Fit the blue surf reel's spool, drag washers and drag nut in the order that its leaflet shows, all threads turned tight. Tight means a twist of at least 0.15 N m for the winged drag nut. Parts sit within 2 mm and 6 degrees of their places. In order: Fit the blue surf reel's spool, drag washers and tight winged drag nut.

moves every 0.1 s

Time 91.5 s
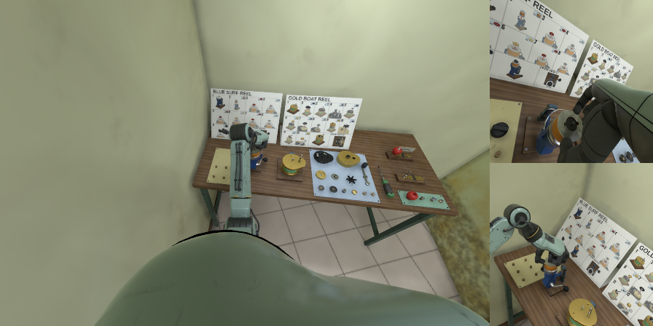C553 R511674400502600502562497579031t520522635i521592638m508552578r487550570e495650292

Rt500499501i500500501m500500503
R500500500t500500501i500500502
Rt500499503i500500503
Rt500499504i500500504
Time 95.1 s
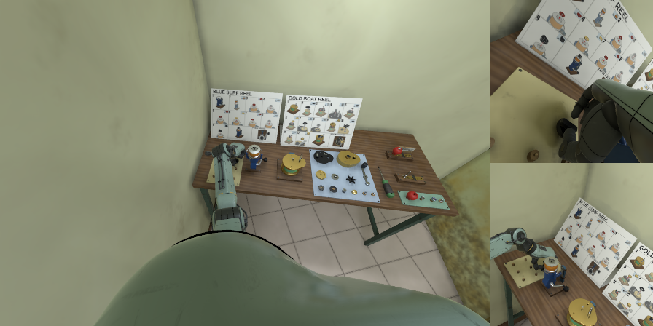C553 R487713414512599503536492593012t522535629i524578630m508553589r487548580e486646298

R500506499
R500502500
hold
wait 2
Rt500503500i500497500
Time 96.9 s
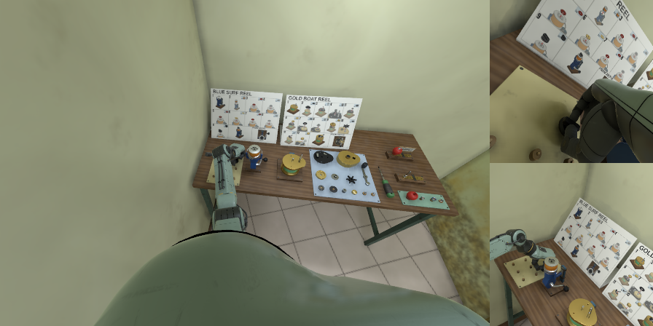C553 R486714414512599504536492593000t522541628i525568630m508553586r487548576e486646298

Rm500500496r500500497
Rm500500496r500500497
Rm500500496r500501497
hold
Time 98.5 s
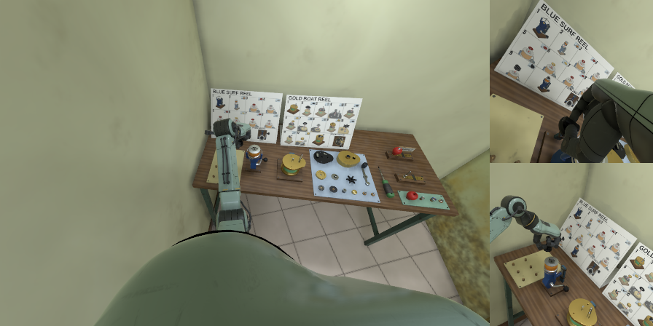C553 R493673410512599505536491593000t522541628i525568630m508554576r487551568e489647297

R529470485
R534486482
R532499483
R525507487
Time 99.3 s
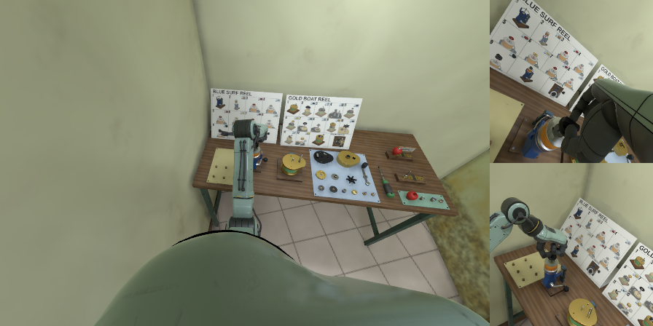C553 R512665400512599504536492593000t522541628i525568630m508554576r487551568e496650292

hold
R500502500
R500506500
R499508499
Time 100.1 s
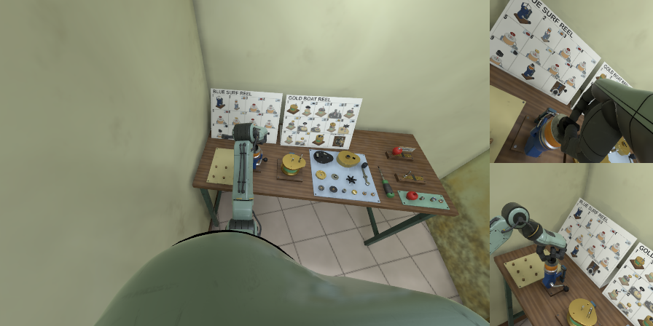C553 R512670400512599504536492593000t522541628i525568630m508554576r487551568e496651291

hold
R500501499500504500500
R500501499500512500500
R500501499500518500500
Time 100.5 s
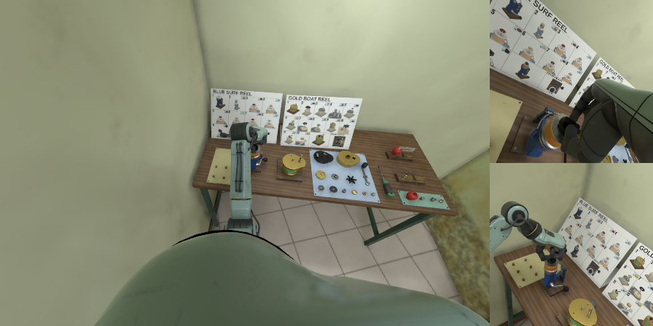C553 R512670400513599503544492589000t522541628i525568630m508554576r487551568e495651291

R500501499500519500500
R500501499500519500500
R499501499500519500500
R499501499499519500500
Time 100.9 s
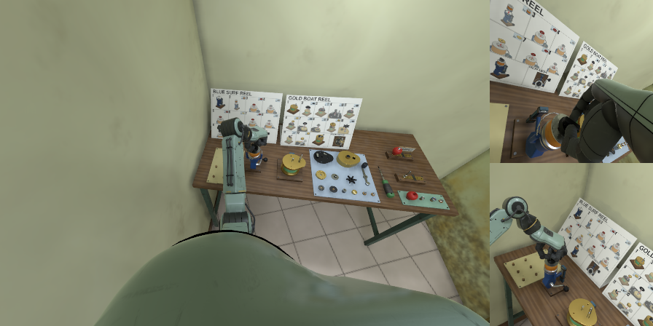C553 R512670400513599500568491573000t522541628i525568630m508554576r487551568e492648296

R499501499499519500500
R499501499500518500500
R499501499500518500500
R499501499499514500500
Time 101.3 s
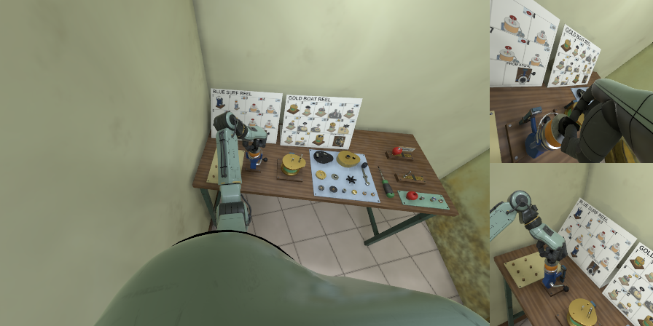C553 R512670399512599496587492548000t522541628i525568630m508554576r487551568e489644302

R500501500499507500500
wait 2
R500500500t501506498i501494497
Rt500502499i500498499
Rt500499500i500501500
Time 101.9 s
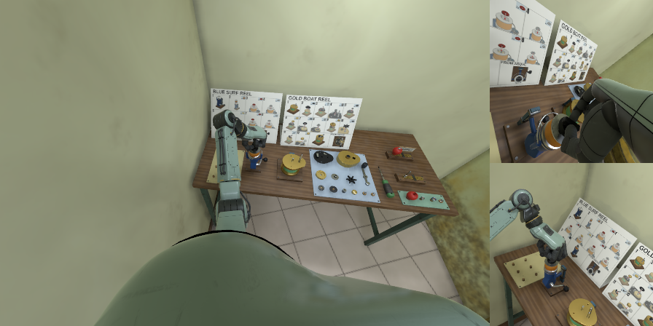C553 R512670399512599494589492545001t522541628i525568630m508554576r487551568e488642304

R500498500
R500492500t500499500i500501500
R499485500t500499500i500501500
R497481499t500497500i499503500
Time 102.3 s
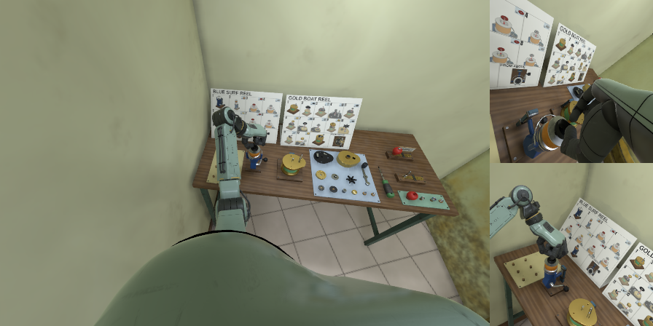C553 R511665399512599495589492545003t522540628i524570630m508554576r487551568e488642305

R494481498501500501500t500493500i499508500m500499505r500498505
R488487497501500503500t500491501i499511500m500500507r500499506
R482494495501500504500t500491500i498512500m500500507r500499506
R480497494502500504500t500491500i499512500m500500507r500499507
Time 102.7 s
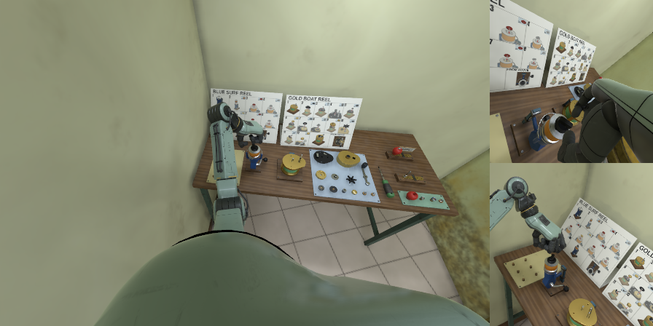C553 R505660397507600497589495545019t522530628i523582631m508553583r487550574e487641305

R479498494502500504500t497488506i498511503m500499506
R480499494502500505500t496488512i498508506m499499505r500499504
R481502495502499505500t497488516i497510513
R486510496t500490514i499508515m500500501r500500501
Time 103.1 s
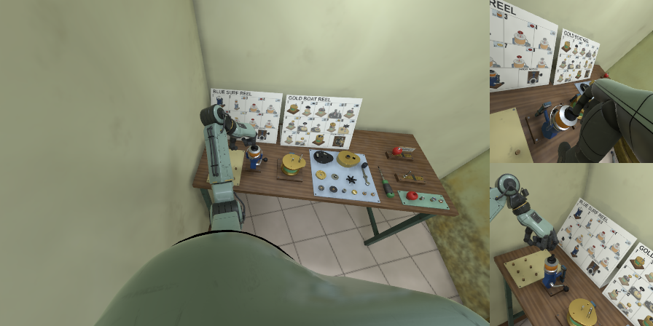C553 R497660395501600500589499545037t519516640i520594638m508552589r487549579e484643303

R492515498500500501500i500504511r500500501
R496511499t502498503i501501505
Rt501500501i500502502
hold
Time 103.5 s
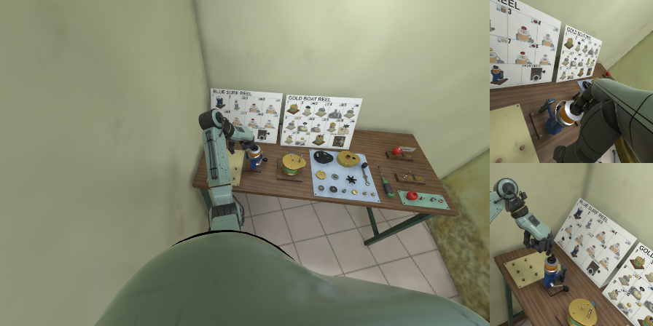C553 R495665395500600500589500545046t521511649i520600650m508552589r487549580e484644301

hold
Rt499500500
R502500502
R508500509500496500500
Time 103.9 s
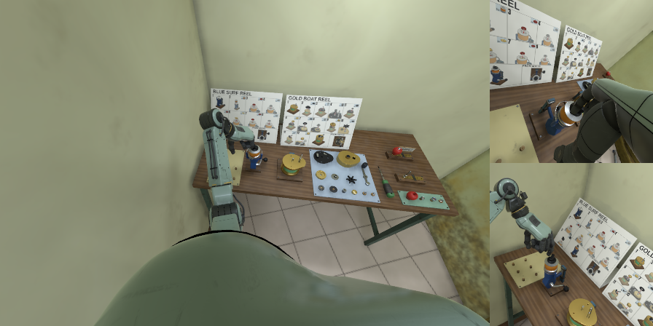C553 R495665396500600500589500546047t520511649i520601650m508552589r487548580e484644301

R516500515500491500500
R521500509500490500500
R522500500500490501500i499504500
R520500490501489501500i499504500
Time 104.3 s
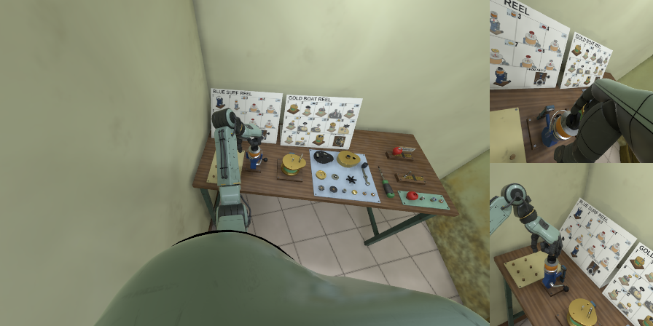C553 R503665398500600499582500558046t520511649i520600650m508552589r487549580e489645300

R516500482501489500500i499504500
R509500478500490500500
R502500478500490500500
R494500481500490500500i499499500
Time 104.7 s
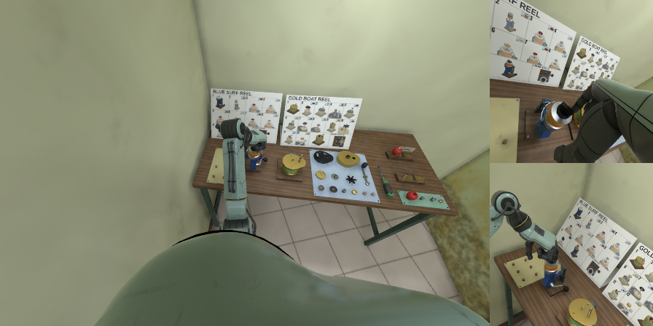C553 R507665390500600500571500571049t520511649i519605650m508552589r487549580e492651291

R488500486500490500500i500497500
R485500494500490500500i500496500
R484500502499490500500i501495500
R488500510499489500500
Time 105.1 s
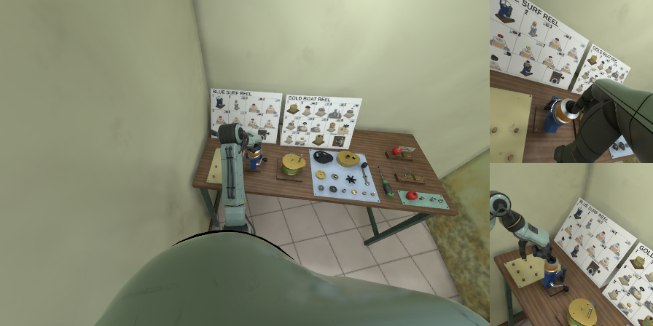C553 R500665388500600500557500582046t520511649i519600650m508552589r487549580e492653288

R494501515500489500500i501498500
R503501517500490500500
R511500515500490501500
R518499510501489501500i501503500
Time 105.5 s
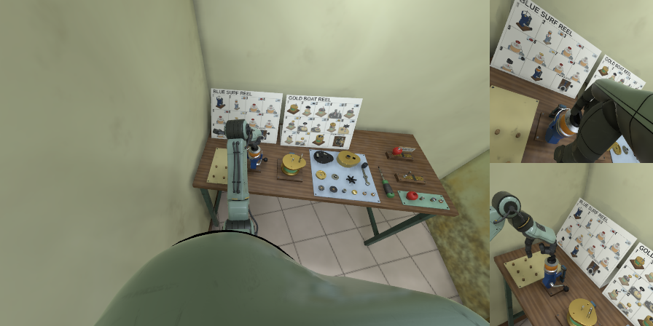C553 R503665394500600500543500590045t520511649i520598650m508552589r487549580e494651291

R523500504501489500500i500504500
R523500496500490500500i500504500
R521500489500490500500i499504500
R515501483500490500500
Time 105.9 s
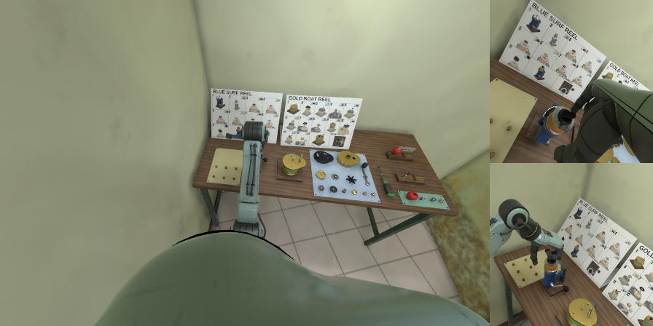C553 R512665392500600500527500596048t520511649i520604650m508552589r487549580e500652289

R508500480500491500500
R500500480500491500500
R492500484500490500500i500497501
R487501491500489500500i500496501
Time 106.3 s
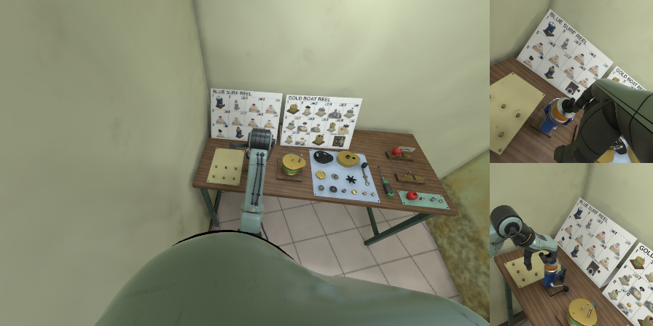C553 R511665385501600501513499599048t520511649i519605650m508552589r487549580e501655283

R486500498500490501500i500495501
R490500501499494501500i501496500
hold
Ri501501500
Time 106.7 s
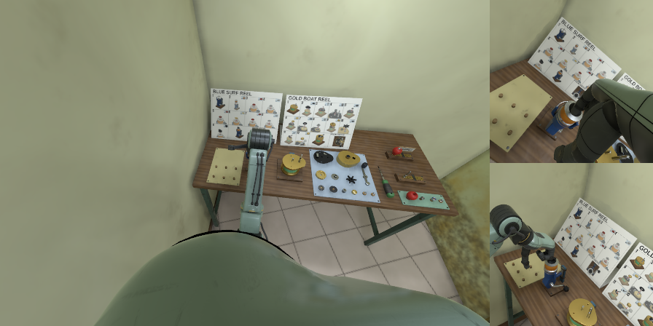C553 R507665384500600500505500600045t520511649i519598650m508552589r487549580e501655283

Ri501502500
R500500501500499500500i501503500
R496500507500495500500i501503499
R494500513500491500500
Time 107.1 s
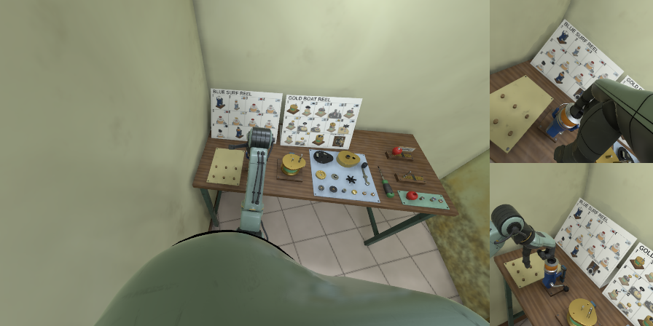C553 R507665386500600500502500600045t520511649i520599650m508552589r487549580e501654284

R499501518500490500500i500504500
R506501519500490500500
R514499516501490500500i499505500
R520499511501490500500
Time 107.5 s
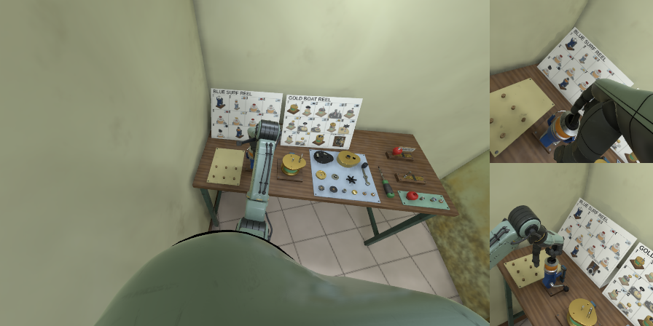C553 R510665393500600500484500599047t520511649i520603650m508552589r487549580e504651291

R521500502
R519500495
R514501487500500500500
R508500483i499498500
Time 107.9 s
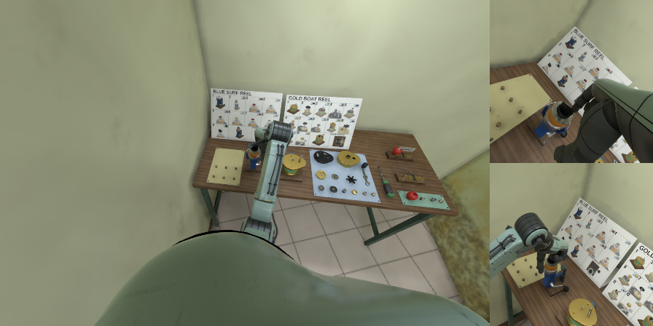C553 R517665391500600500481500598049t520511649i520606650m508552589r487549580e508650290

R500500482i499497500
R493500482i500495500
R486500487
R482500494i501495501
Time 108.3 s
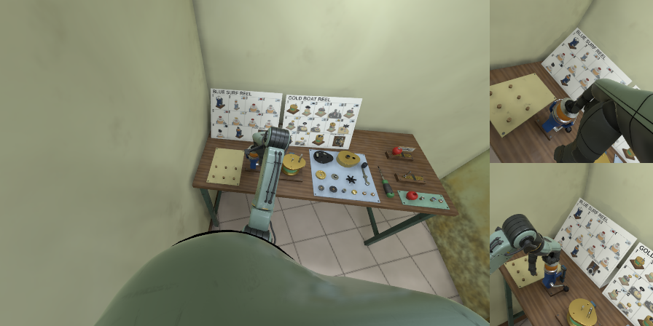C553 R514665385500600500481500598047t520511649i518603649m508552589r487549580e506653285

R481500503i501497501
R483501511
R490501517i501501500
R497500519i501503500
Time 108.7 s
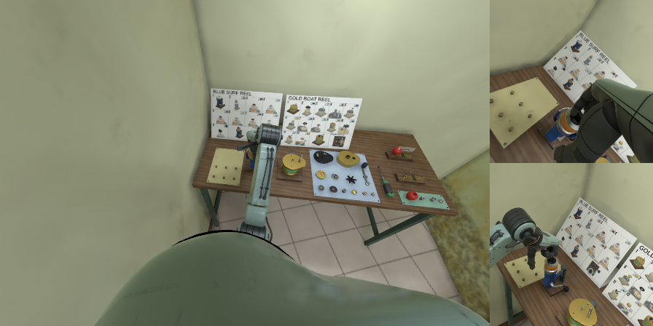C553 R508665388500600500481500598044t520511649i520597650m508552589r487549580e504652288

R506500517
R512500514i500505500
R517500507
R520499500i499504499
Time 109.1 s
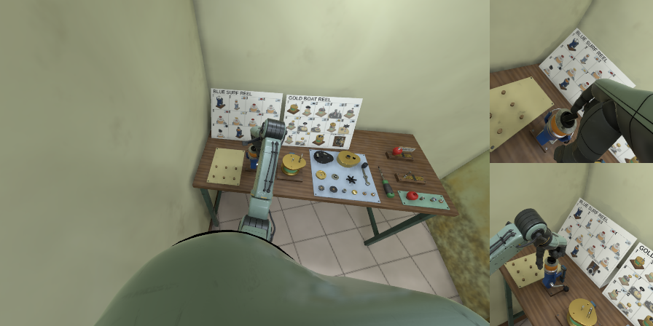C553 R513665394500600500481500598047t520511649i521603650m508552589r487549580e507650292

R517500492
R512500486i499500499
R505500482i499498500
R498500481i499497500
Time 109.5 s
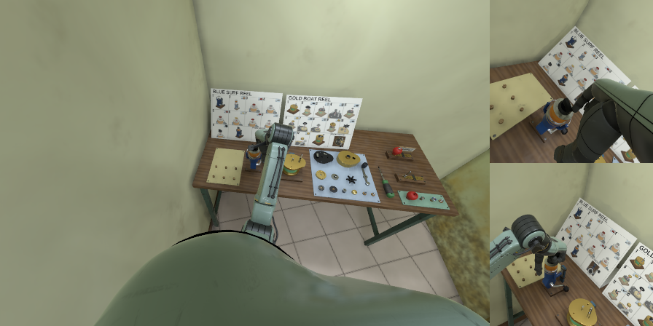C553 R517665388500600500481500598049t519511649i519606649m508552589r487549580e508651288

R489501484i500496501
R483500490i500495501
R481500498i501495501
R481500505
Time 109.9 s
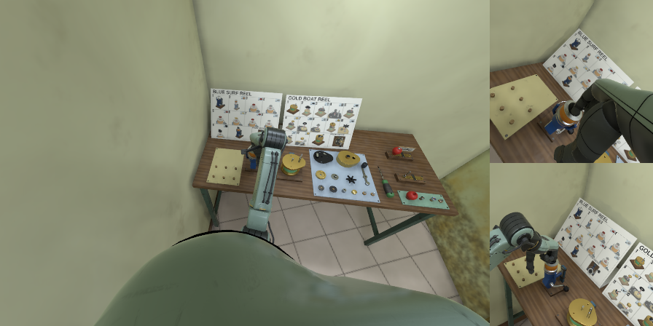C553 R511665385500600500481500598045t520511649i518599650m508552589r487549580e505654285

R486500513i501500500
R492500518i501502500
R500500518
R507500516i501505500
